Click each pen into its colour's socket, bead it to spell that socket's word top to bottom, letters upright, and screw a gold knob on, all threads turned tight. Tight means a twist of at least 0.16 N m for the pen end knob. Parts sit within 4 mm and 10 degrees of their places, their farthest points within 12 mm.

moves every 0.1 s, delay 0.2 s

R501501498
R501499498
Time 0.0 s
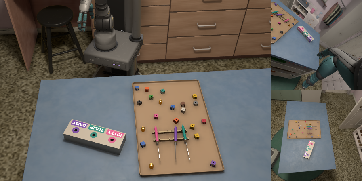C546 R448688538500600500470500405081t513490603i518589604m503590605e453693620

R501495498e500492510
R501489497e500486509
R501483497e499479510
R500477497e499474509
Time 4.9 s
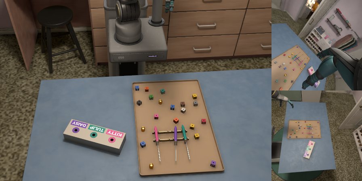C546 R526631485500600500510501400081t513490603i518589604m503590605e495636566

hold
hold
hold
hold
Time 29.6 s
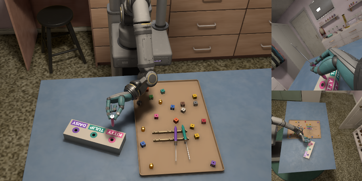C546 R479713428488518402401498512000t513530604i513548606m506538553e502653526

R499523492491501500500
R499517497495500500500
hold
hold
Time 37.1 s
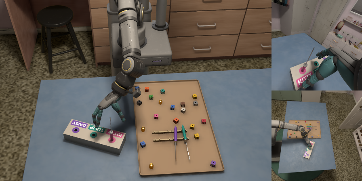C546 R477720428509594467403500474081t513490603i520587605m505587606e490652526

R500501498t500509501i500497500m500497499
R501501496t500510501i500495500m500496499
R502501494t500508501i500497500m500495500
R502502493t500506500i501500499m500494500
R502501492t500506500i501503498m500494500
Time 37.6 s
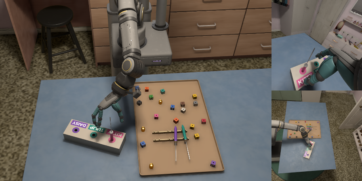C546 R477720427509594467403500475073t513498604i519581607m506586605e490652526

R502502492t500506500i501503498m500495500
R503501492t500506500i500508498m500494500
R503501493t500506500m500495500
R503501493t500505500m500495500
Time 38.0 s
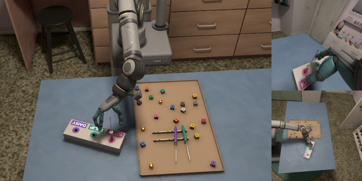C546 R478720425509594467403500474063t513504604i520579607m505579605e490654524

R502502494t500505500m500495500
R501501495t500504500m500495500
Rt500504500m500495500
Rt500503500m500495500
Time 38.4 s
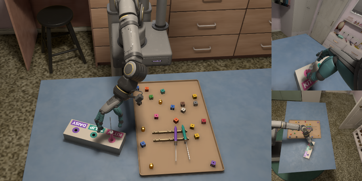C546 R479720423509594467403500474057t513510604i520587605m505572605e490656522

Rt500503500m500495500
Rt500503500m500495500
Rm500495500
Rt500502500m500495500
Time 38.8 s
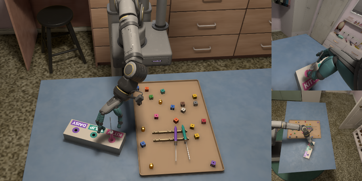C546 R479720422509594467403500474050t513514604i520587605m505566605e491656522

Rt500502500m500495500
Rt500502500m500496500
Rt500502500m500496500
Rt500502500m500496500
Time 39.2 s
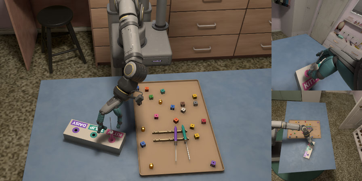C546 R479720422509594467403500474044t513517604i520587605m505559605e491656522

Rt500502500m500496500
Rt500503500m500496500
Rm500496500
Rt500503500m500496500
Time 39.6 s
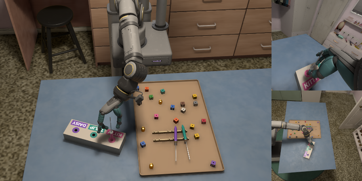C546 R479720422509594467403500474040t513518604i520587605m505555605e491656522

Rm500495500
Rt500503500m500495500
hold
Rt500503500
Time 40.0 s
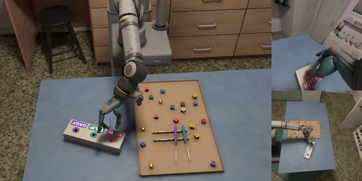C546 R479720422509594467403500474035t513521604i520587605m505550605e491656522

Rt500503500
Rt500497500i500495501m500505500
Rt500485500i500484501m500519500
Rt500480500i500491500m500523500
Rt500479500i500501499m500524500
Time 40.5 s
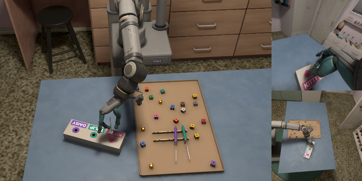C546 R479720422509594467403500474032t513522605i520583606m505550605e491656522

Rt500483500i500512499m500523500
Rt500485499i500512499m500519500
Rt500489499
Ri500503499
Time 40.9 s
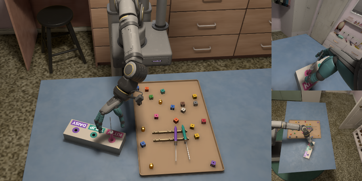C546 R479720422509594467403500474072t513498605i520584606m505581606e491656522

hold
Rt500503501i500499501m500499500
Rt500509501i500495501m500496500
Rm500495500
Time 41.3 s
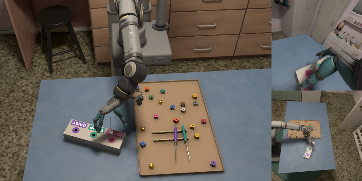C546 R479720422509594467403500474081t513490603i520588605m505589605e491656522

Ri500495500m500495500
Rt499504500i500496500m500495500
Rt499504500i500496500m500495500
Rt500505500i500496500m500495500
